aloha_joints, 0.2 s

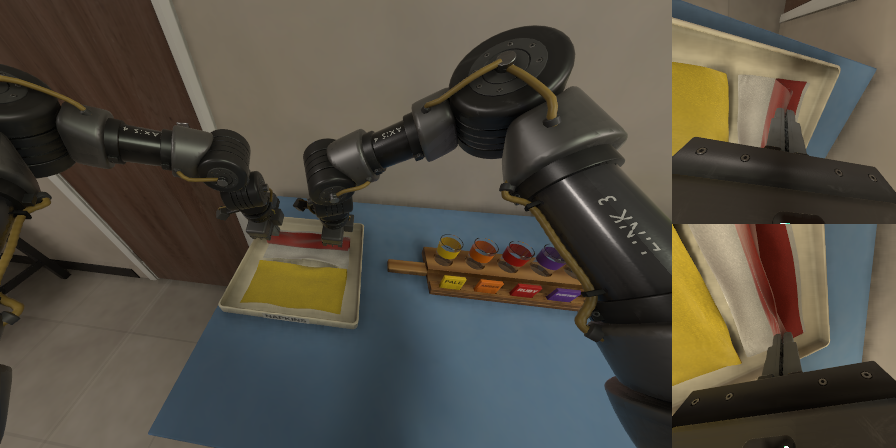R joints 115 -7 -122 94 -60 1 -72, 566 -1 895, 38 -5 -92, 92 -12 38, 2. L joints 113 24 -120 108 -58 -8 75, 589 175 894, 38 -5 -92, 91 -11 39, 2. Torso joints 644. Base. Head 0 43. Camera 133 0 1345, 73 0 -68, 0 -100 0
[1.968, 0.415, -2.103, 1.881, -1.012, -0.146, 1.303, 0.02, 2.015, -0.127, -2.127, 1.645, -1.054, 0.022, -1.260, 0.02, 0.644, 0.000, 0.000, 0.000, 0.001, 0.750]

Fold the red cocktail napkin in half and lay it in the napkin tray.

[1.948, 0.428, -2.111, 1.958, -1.009, -0.245, 1.351, 0.00, 1.999, -0.146, -2.131, 1.708, -1.065, -0.057, -1.185, 0.00, 0.644, 0.000, 0.000, 0.000, -0.002, 0.750]
